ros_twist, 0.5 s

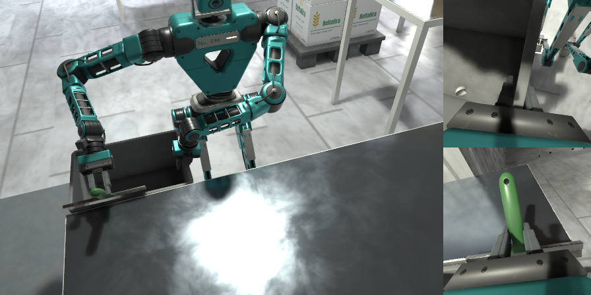R 466 -473 867, 88 0 -47, 0 -100 0, 28. L 286 -211 730, -25 -21 -95, 0 98 -22, 20. Camera 1256 -281 1671, -72 17 -67, 27 96 -6

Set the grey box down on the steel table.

right_twist: {linear: {x: 0.089, y: 0.002, z: 0.023}, angular: {x: 0.02, y: -0.06, z: -0.02}}
right_gripper: {position: 0.000}
left_twist: {linear: {x: 0.000, y: 0.000, z: 0.000}, angular: {x: 0.00, y: 0.00, z: 0.00}}
left_gripper: {position: 0.001}
